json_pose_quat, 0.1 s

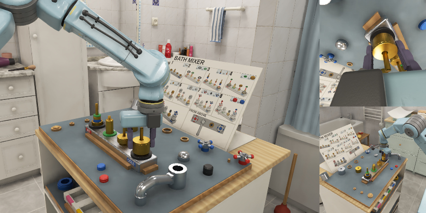R 582 -78 884, 0 0 -100, -88 47 0, 46. Base. Camera 188 -541 1179, 64 70 -30, 75 -66 4
{"arm": {"position": [0.582, -0.078, 0.884], "rotation": [0.002, -0.515, 0.857, -0.001], "gripper": 0.046}, "base": [0.000, 0.000, 0.000]}

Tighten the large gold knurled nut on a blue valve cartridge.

{"arm": {"position": [0.574, -0.086, 0.884], "rotation": [0.001, -0.297, 0.955, -0.001], "gripper": 0.037}}
